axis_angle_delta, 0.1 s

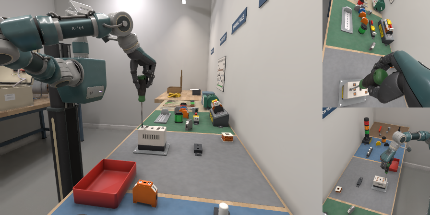R 433 -134 256, 1 2 -100, 39 92 2, 24, tips 15 27 124, 23 67 125, 5 66 125, -10 43 56, -22 42 51. Base. Camera 713 -770 302, -30 94 -19, 95 30 0

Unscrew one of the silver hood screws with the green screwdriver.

position: 0.0 0.1 -0.2; rotation: 0.02 0.00 1.00 29.0; gripper: 0.9; thumb: 0.2 2.4 -0.8; index: -0.1 -1.3 -0.4; middle: 0.1 -1.0 -0.4; ring: 0.0 0.0 0.0; little: 0.0 0.0 0.0
base: 0.0 0.0 0.0
